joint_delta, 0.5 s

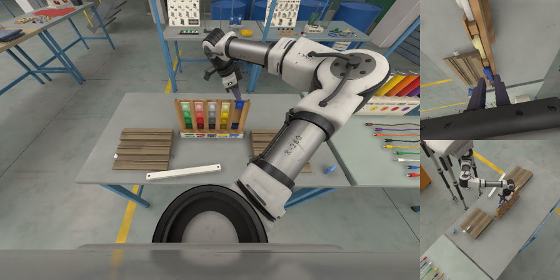R joints 52 116 -96 98 -85 101 -47, 752 -122 261, -1 -47 -88, 100 -2 0, 17. Torso joints 663. Base. Head 0 54. Camera 243 0 645, 58 0 -81, 0 -100 0

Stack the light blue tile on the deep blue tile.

R498493492505493493507519 B500500500
